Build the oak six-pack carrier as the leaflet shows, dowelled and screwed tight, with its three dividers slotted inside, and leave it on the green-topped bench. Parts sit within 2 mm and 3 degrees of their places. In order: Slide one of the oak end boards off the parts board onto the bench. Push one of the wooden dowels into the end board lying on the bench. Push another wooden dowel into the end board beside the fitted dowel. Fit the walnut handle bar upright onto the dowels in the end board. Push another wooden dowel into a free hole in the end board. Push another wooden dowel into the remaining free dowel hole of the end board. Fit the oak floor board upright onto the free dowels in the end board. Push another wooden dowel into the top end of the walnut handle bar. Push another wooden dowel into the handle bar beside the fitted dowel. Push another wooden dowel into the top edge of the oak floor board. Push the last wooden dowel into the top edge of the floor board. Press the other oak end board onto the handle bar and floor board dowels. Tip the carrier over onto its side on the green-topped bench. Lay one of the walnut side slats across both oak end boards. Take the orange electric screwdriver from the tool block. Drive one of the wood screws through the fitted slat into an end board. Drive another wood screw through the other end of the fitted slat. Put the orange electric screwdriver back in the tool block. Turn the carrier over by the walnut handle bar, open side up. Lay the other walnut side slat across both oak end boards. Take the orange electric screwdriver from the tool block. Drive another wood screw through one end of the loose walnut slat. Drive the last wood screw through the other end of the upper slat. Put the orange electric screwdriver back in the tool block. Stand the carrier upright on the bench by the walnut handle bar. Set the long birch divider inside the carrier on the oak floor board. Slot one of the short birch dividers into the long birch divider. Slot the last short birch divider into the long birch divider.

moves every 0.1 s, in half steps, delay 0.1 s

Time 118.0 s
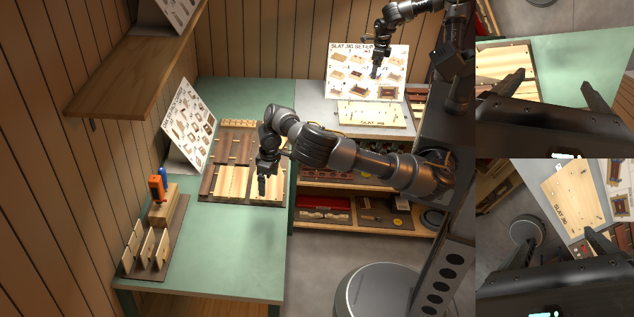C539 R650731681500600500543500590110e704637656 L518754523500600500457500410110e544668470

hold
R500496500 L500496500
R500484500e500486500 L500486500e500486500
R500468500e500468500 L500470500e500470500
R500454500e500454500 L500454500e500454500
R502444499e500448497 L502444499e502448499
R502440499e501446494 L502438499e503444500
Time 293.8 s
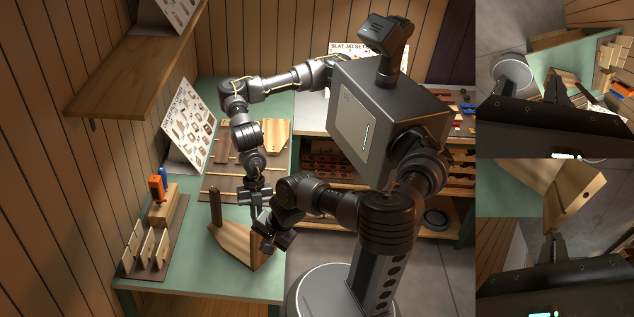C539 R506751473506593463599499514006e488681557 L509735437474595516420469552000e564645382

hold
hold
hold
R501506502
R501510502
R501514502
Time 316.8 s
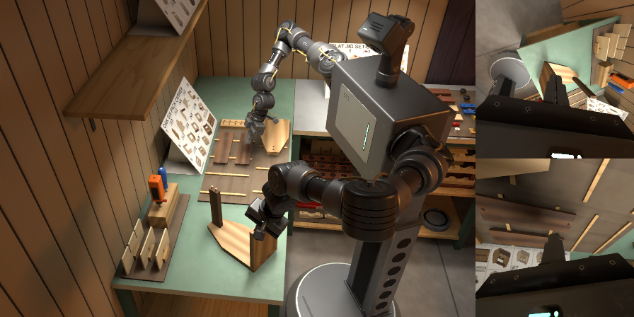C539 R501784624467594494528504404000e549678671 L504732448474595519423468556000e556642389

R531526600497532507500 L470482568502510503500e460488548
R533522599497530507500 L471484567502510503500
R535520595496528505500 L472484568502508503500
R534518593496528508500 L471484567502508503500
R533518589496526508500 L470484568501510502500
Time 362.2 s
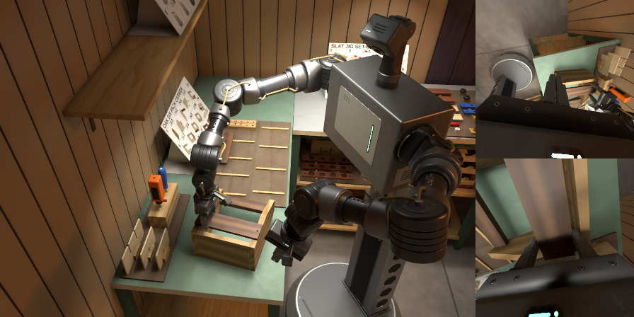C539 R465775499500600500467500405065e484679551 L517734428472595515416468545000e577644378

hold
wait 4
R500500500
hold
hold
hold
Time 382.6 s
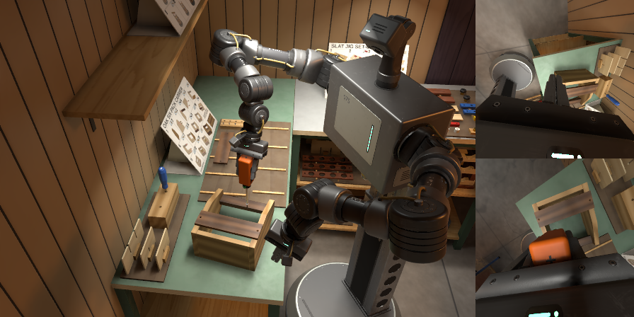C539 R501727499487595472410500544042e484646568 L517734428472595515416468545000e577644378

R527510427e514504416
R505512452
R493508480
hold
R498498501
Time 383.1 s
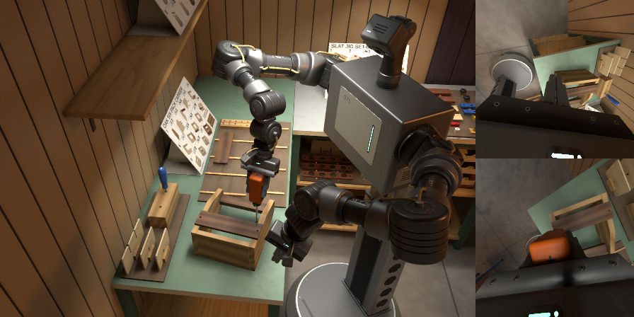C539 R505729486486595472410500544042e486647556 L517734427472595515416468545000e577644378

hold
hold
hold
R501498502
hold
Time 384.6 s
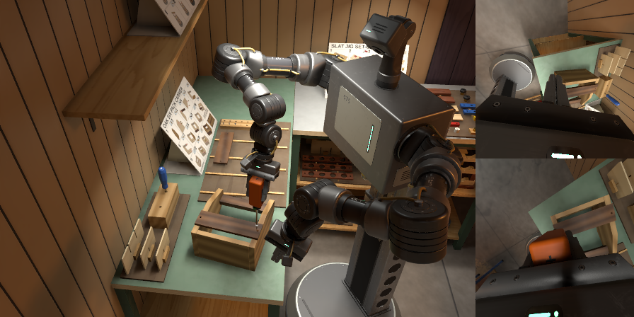C539 R506730483486595472410500544042e487648553 L517734427472595515416468545000e577644378

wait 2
R501500502
R501504502
R501508502
R500510503
R498510501
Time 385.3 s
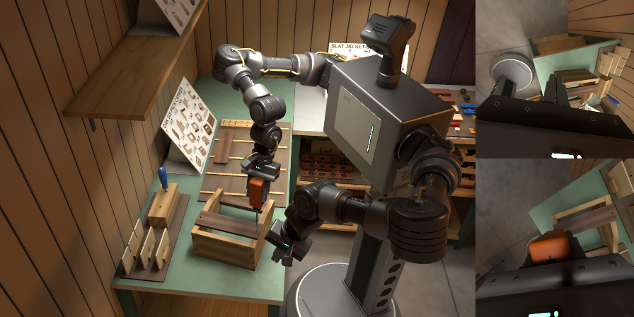C539 R506731483486595472410500544042e486649553 L517734428472595515416468545000e577644378

R500510500
R500510500
R503508500
R501504502
hold
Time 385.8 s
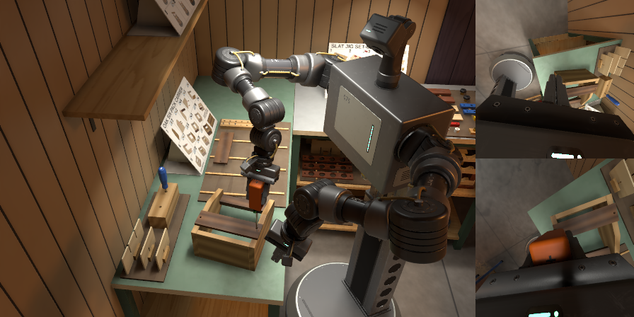C539 R506734483486595472410500544042e486651552 L517734428472595515416468545000e577644378

hold
hold
R500498500
R500494500
R500492500
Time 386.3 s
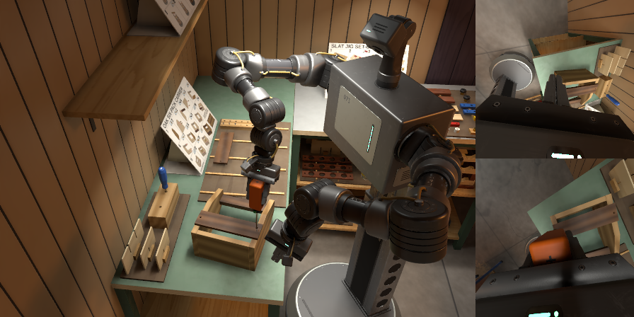C539 R506734483486595472410500544042e486651553 L517734428472595515416468545000e577644378

R498494501
R500498503
R501502502
R500504500
R500504500
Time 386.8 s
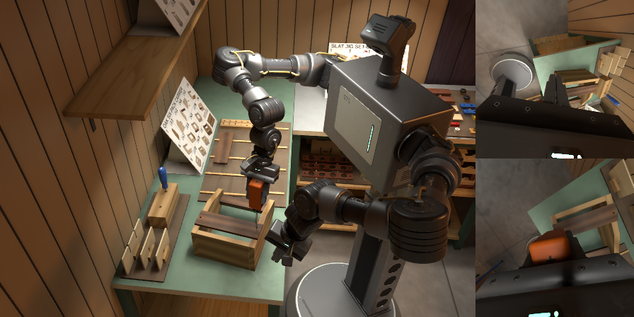C539 R506733483486595472410500544042e486651553 L517734428472595515416468545000e577644378

hold
hold
hold
R501498502
hold
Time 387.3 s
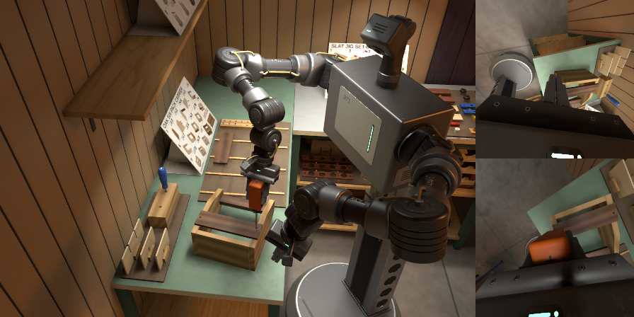C539 R505734483486595472410500544042e486651553 L517734428472595515416468545000e577644378

R502498499
R502502499
R502504499
R502506499
R503508500
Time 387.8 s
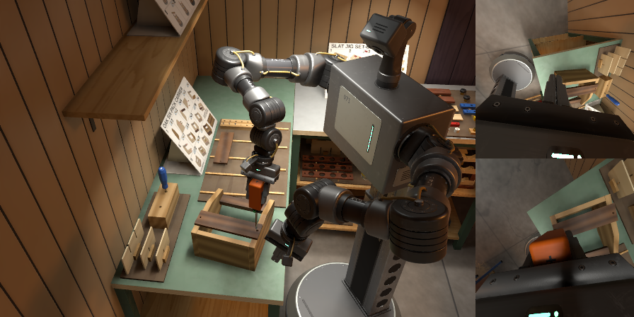C539 R505733483486595472410499544042e486651553 L517734428472595515416468545000e577644378

hold
hold
R500502500
hold
R498504501
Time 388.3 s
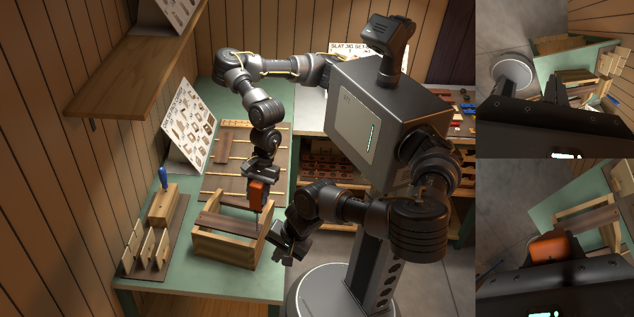C539 R506734483487595472410500543042e486652553 L517734428472595515416468545000e577644378

R498506501
hold
hold
R497508500
hold
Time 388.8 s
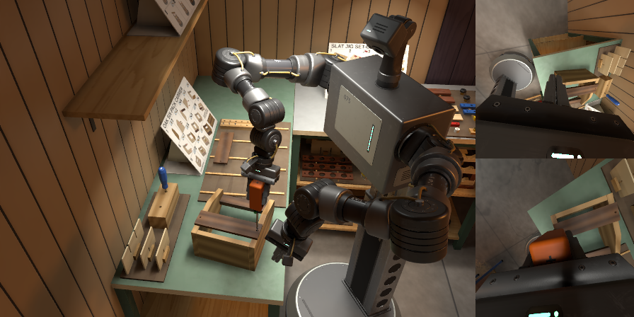C539 R506734483487595472410500543042e486652553 L517734428472595515416468545000e577644378

R497510500
hold
R498510501
hold
hold
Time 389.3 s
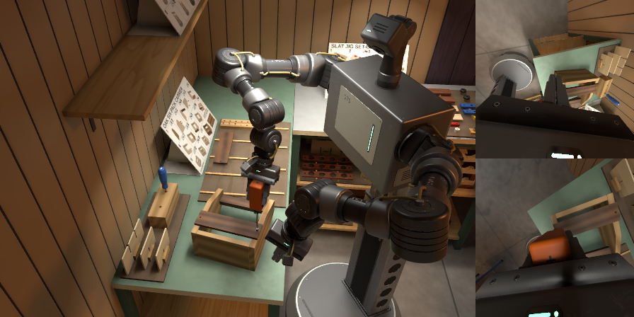C539 R506734483487595472410500543042e486652553 L517734428472595515416468545000e577644378

hold
hold
hold
R497508500
hold
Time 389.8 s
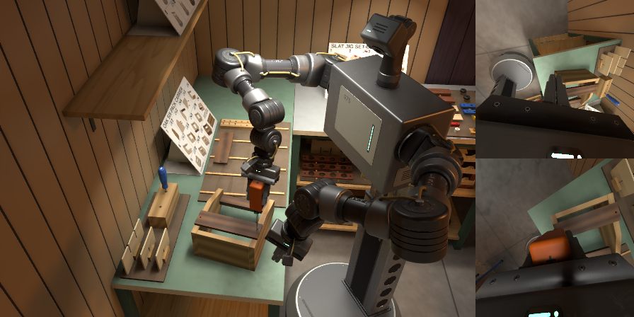C539 R506735483487595472410500543042e486652553 L517734428472595515416468545000e577644378

hold
hold
R497510500
hold
hold
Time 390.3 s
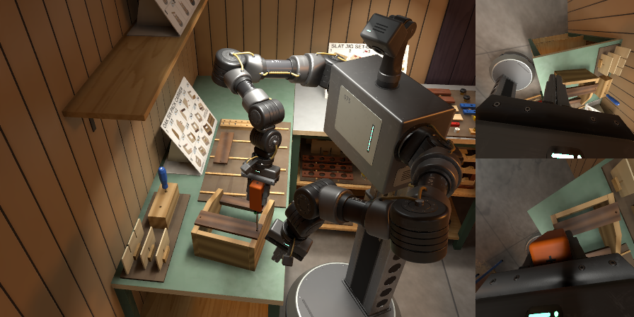C539 R506735483487595472410500543042e486652553 L517734428472595515416468545000e577644378

R497512500
hold
R497512500
R497514500
hold
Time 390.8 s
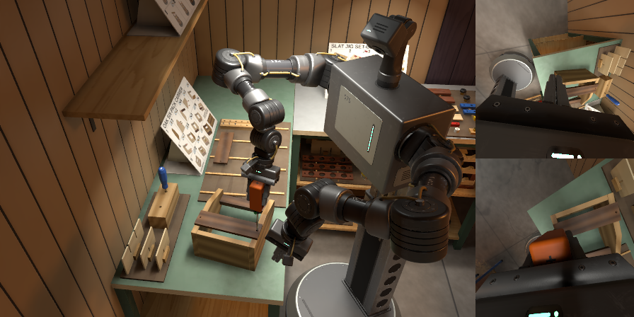C539 R506735483487595472410500543042e486653553 L517734428472595515416468545000e577644378

R497514500
hold
R497514500
R497516500
hold
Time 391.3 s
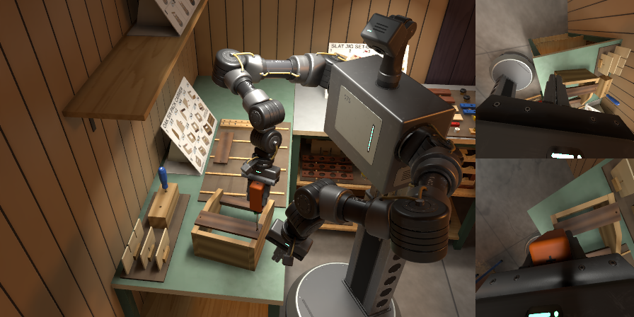C539 R506735483487595472410500543042e486653552 L517734428472595515416468545000e577644378

R497516500
hold
R496516501
R496518501
hold
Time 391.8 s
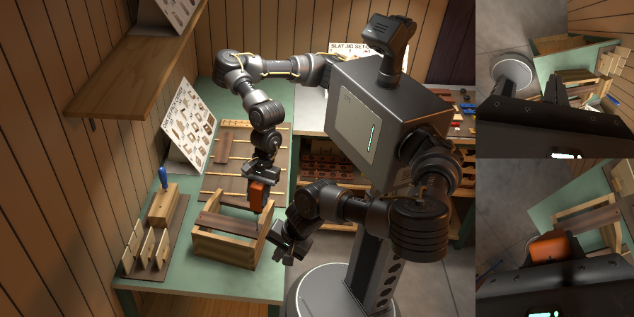C539 R506736483487595472410500543042e485653553 L517734428472595515416468545000e577644378

R497518500
hold
R497518500
hold
R497518500
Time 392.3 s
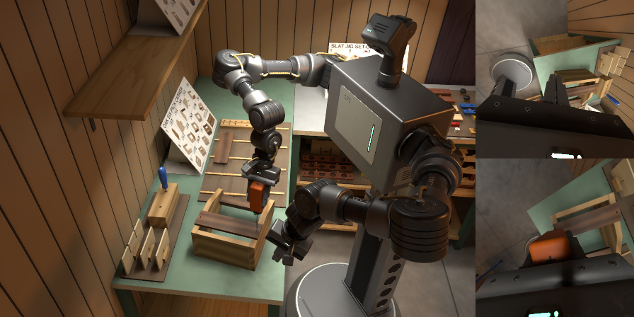C539 R506736483486595472410500543042e485653552 L517734428472595515416468545000e577644378

R496520501
hold
R496520501
hold
R497520500
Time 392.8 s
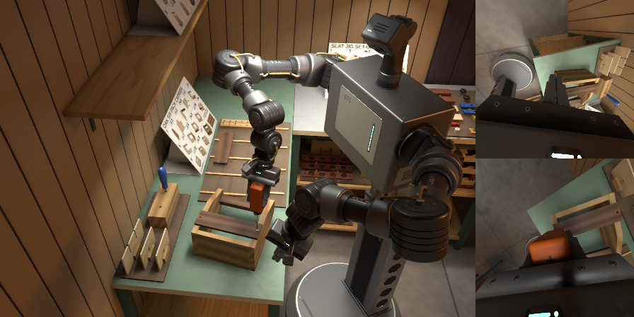C539 R506736483486595472410500543042e485654553 L517734428472595515416468545000e577644378

R497520500
R497522500
hold
hold
R494522499
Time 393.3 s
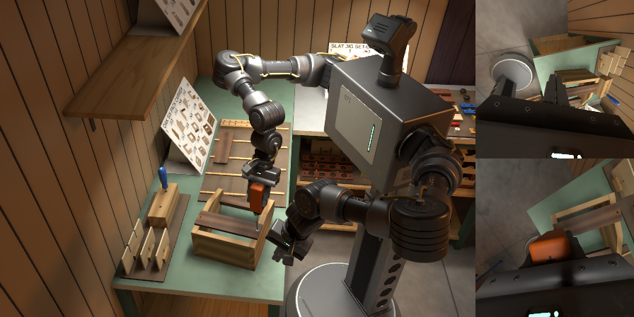C539 R506737483486595472410500543042e485654552 L517734428472595515416468545000e577644378

R494522499
hold
R496522501
R496522501
R496524501
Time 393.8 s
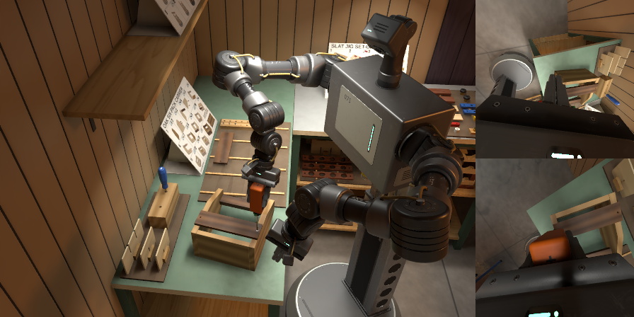C539 R506737483486595472410500543042e485655552 L517734428472595515416468545000e577644378

hold
R494524499
hold
R494526499
R494528499
R494530499
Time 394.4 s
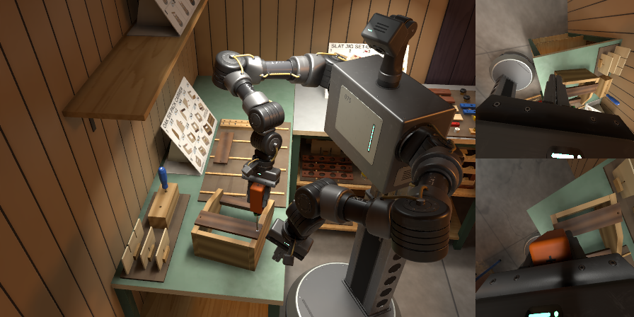C539 R506737483487595471409500541042e485655552 L518734428472595515416468545000e577644378

R494532499
R494534499
hold
R493502497500500500500
hold
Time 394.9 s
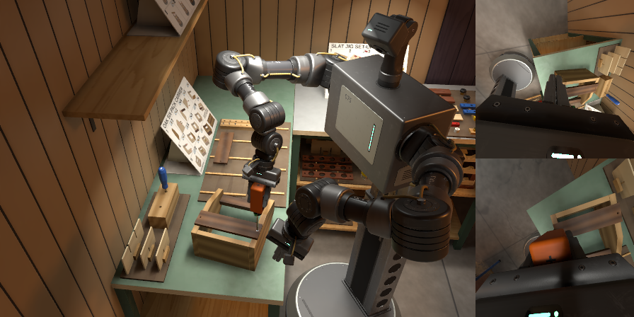C539 R507737483486595471409499541042e485655552 L518733428472595515416468545000e577644378

hold
hold
hold
hold
R497498500500504503500
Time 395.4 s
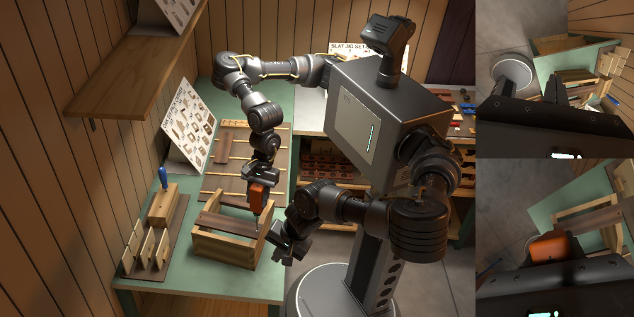C539 R506737483487595472409500541042e485655552 L517734428472595515416468545000e577644378

R496494498500508503500
R494480499
R493466507
R480462538498502504500
R469470574
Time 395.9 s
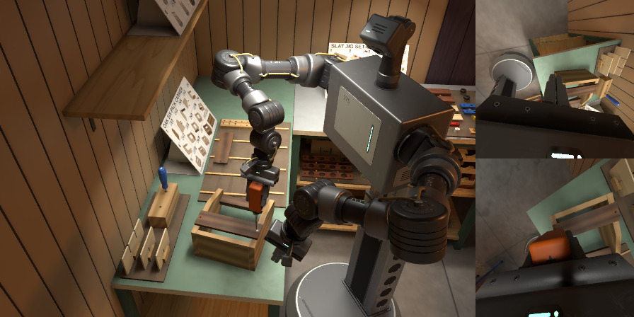C539 R505733484485595472410499544042e485651555 L517734427472595515416468545000e577644378

R453480599499504498500
R447488608e487494624
R445494612500504500500
R448492610500504500500
R451492608
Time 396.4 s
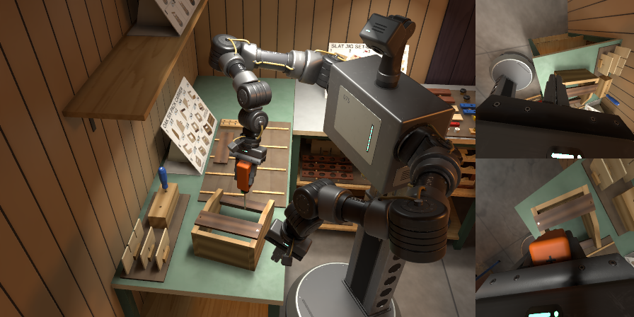C539 R493730508484595472412499547042e483651584 L517734428472595515416468545000e577644378

R450492609500504500500
R451494611501504502500
R451498615501506502500e535510622
R457502616502508499500e541512618
R463508614502510499500e546518614
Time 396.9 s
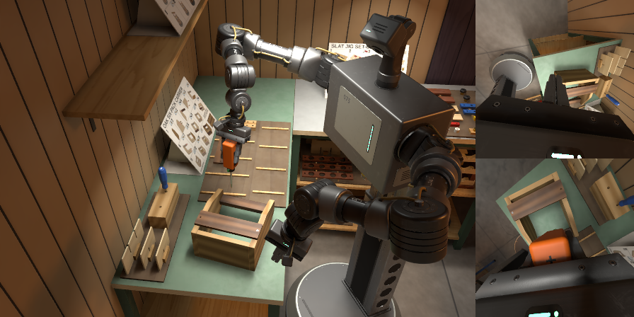C539 R483729531483595472413499549042e487654610 L517734428472595515416468545000e577644378

R467512613500510500500e552528605
R473518614501510502500e557528602
R478522618500512500500
R483526618500514500500
R484530619500516500500
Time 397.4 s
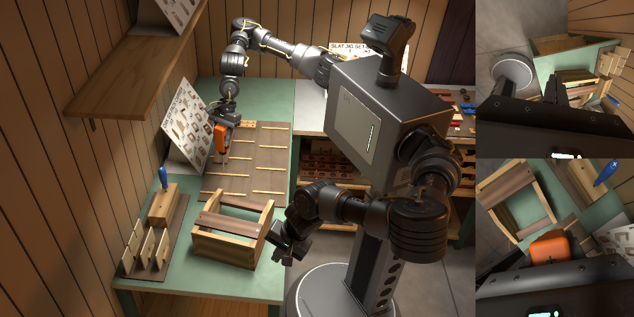C539 R475732559481595474417499556042e500660636 L517734428472595515416468545000e577644378

R484530616500516500500
R486530615500514500500
R486530615500514500500
R487530617501516502500
R489530616501516502500
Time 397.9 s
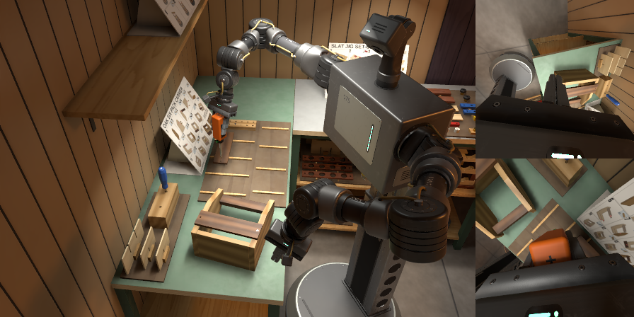C539 R470741590478595476426500567042e522670657 L517734428472595515416468545000e577644378

R492528613500518500500
R496526613500520500500
R501524612500522500500
R508524609503524500500
R514522607502526499500
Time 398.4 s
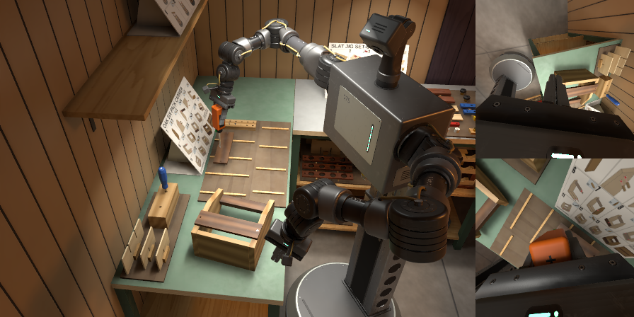C539 R469748618475595480437500578042e538674666 L517734428472595515416468545000e577644378

R518522605500528500500e561516521
R521520603500530500500e560520519
R526520599501532502500
R530516594501532502500
R532516595500534500500
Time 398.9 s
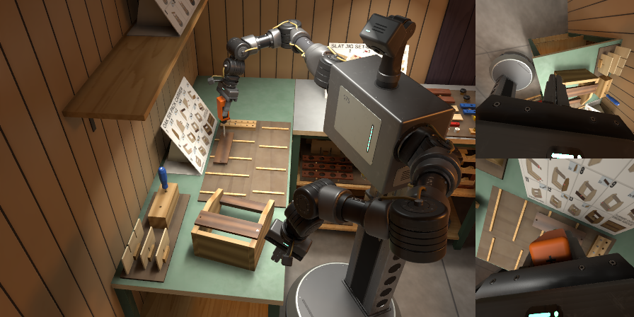C539 R474754643471595487458499591042e552677671 L517734428472595515416468545000e577644378

R534514593500534500500
R534516593500534500500
R534516593500534500500e546510507
R533514589500534500500e542512504
R529512572500528500500
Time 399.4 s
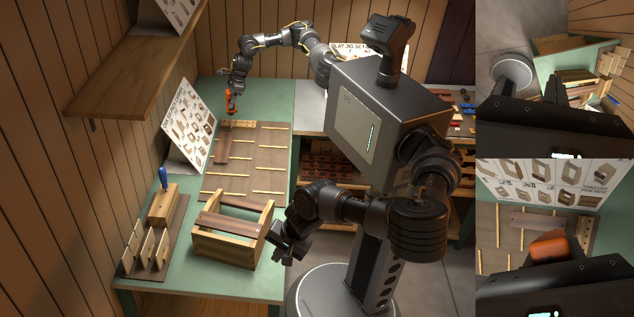C539 R482758666468595495485500599042e564679673 L517734428472595515416468545000e577645378

R520508549502520499500
R510502525
R503498508
R500496500501500502500
hold
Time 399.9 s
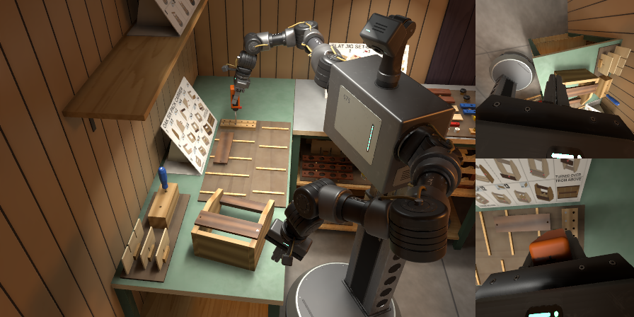C539 R485760674469595500497499600042e566680673 L517734428472595515416468545000e577644378

hold
hold
R502498499
hold
hold
hold
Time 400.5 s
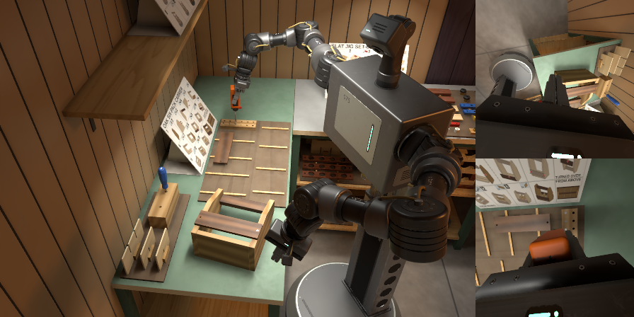C539 R485760674468595500497499600042e566680673 L517734428472595515416468545000e577644378

R500500507
R498502518499500498500
R495506528
R493506532
R495506531
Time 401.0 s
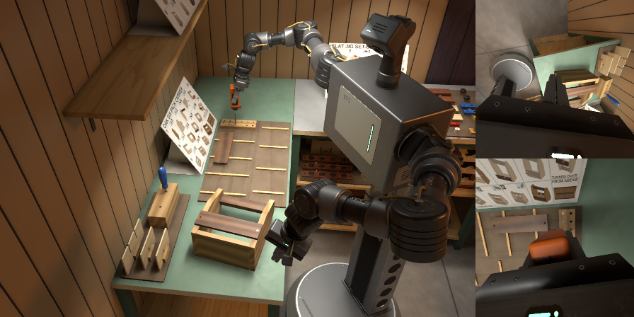C539 R484761678469595499497500600042e565679673 L517734428472595515416468545000e577644378

R497504524500500500500
hold
R501498504
hold
hold
R502498499
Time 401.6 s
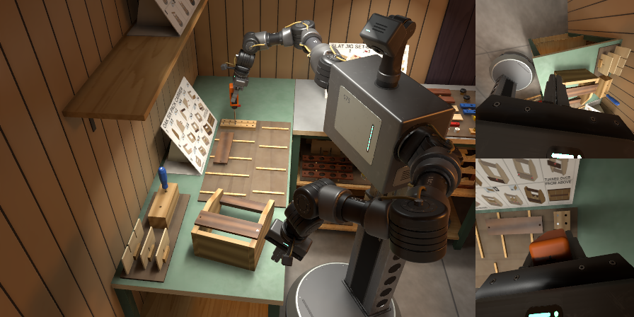C539 R483762682469595499497500600042e563679672 L517734428472595515416468545000e577644378

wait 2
R502500499
R502504499
R502508499
R502508499
R502508499
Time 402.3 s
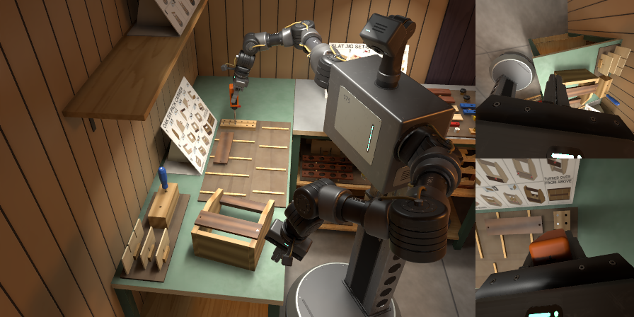C539 R484763682469595499497500600042e563679672 L517734428472595515416468545000e577644378

R502508499
R500508500499500498500
hold
R501508502
hold
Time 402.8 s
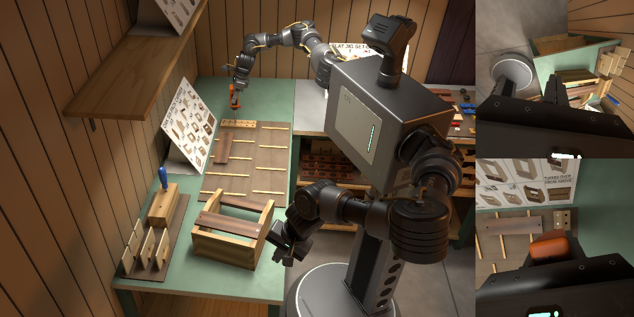C539 R484764682469595499497499600042e562679672 L517734427472595515416468545000e577644378

hold
hold
hold
R501498502
R501486502
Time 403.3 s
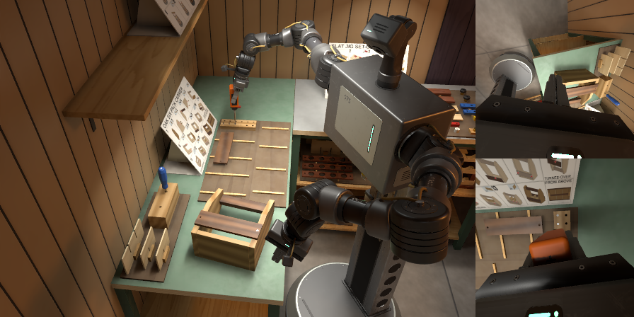C539 R484764682468595499497500600042e563679672 L517734427472595515416468545000e577644378

R500468500
R502454499e510500500
R503452498
R502462496
R500478497
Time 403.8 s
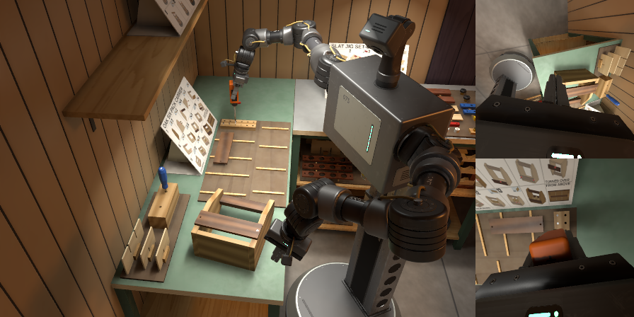C539 R484756682469595499497500600042e564679673 L517734428472595515416468545000e577644378

hold
hold
hold
R502496499
hold
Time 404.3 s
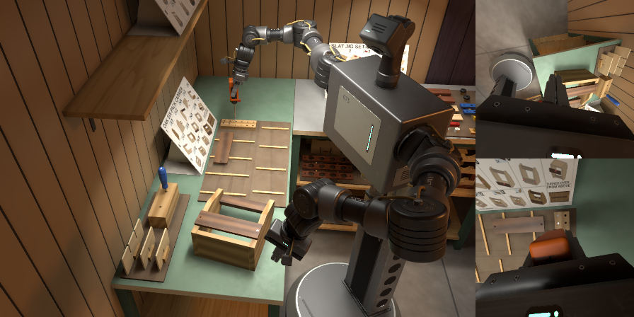C539 R484755682469595499497500600042e564678673 L517734428472595515416468545000e577644378

hold
hold
hold
R496496483500494500500
R491494463500488500500
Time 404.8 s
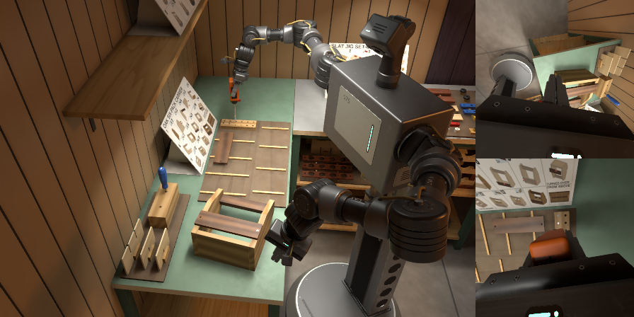C539 R484755682469595499497500600042e564678673 L517734428472595515416468545000e577644378

R480490426500476500500
R474486401500468500500
R467484381500460500500
R467484377500458500500
R467486377500458500500
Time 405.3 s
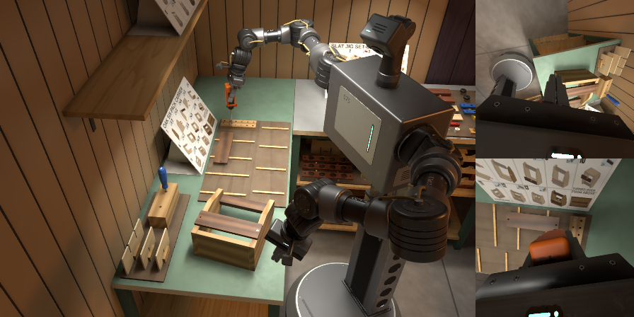C539 R478753662470595492473500596042e557677672 L517734428472595515416468545000e577644378

R467484377500458500500
R467484377498460501500
R467480377498462501500
R468478378500466500500
R470474377500468500500
